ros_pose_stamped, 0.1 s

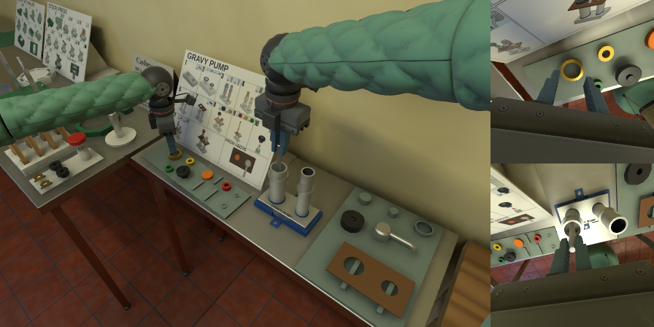R 838 -346 201, 0 0 -100, -54 -84 0, 11. L 985 -6 59, 0 0 -100, -91 -42 0, 40. Base. Camera 310 -368 637, 72 14 -68, 16 -99 -3
right_pose: {position: {x: 0.8383, y: -0.3464, z: 0.2007}, orientation: {x: 0.959, y: -0.283, z: -0.001, w: 0.000}}
right_gripper: {position: 0.0111}
left_pose: {position: {x: 0.9854, y: -0.0064, z: 0.0592}, orientation: {x: -0.842, y: 0.539, z: 0.000, w: 0.001}}
left_gripper: {position: 0.0402}
base: {forward: 0.0000, left: 0.0000, turn_left: 0.000}

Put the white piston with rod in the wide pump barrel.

right_pose: {position: {x: 0.8393, y: -0.3463, z: 0.1979}, orientation: {x: 0.959, y: -0.283, z: -0.001, w: 0.001}}
right_gripper: {position: 0.0077}
left_pose: {position: {x: 0.9860, y: -0.0066, z: 0.0583}, orientation: {x: -0.842, y: 0.539, z: 0.000, w: 0.001}}
base: {forward: 0.0000, left: 0.0001, turn_left: 0.000}
